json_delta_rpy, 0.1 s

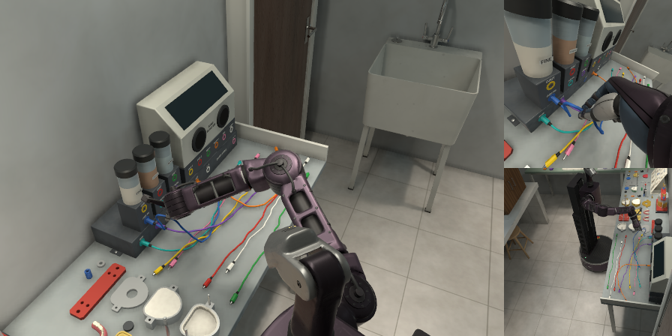R 629 -185 173, 37 19 -91, 46 -89 0, 0, tips 13 32 106, 13 47 106, 5 37 63, -8 34 56, -18 33 51. Base. Camera -97 304 1012, 51 -60 -62, -76 -65 0

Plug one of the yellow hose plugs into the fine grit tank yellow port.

{"arm": {"thumb": {"thumb_x": 0.5, "thumb_y": 4.3, "thumb_z": -1.9}, "index": {"index_x": 0.9, "index_y": -4.6, "index_z": -1.9}, "middle": {"middle_x": 0.0, "middle_y": 0.0, "middle_z": -2.1}, "ring": {"ring_x": 0.0, "ring_y": 0.1, "ring_z": -1.9}}}
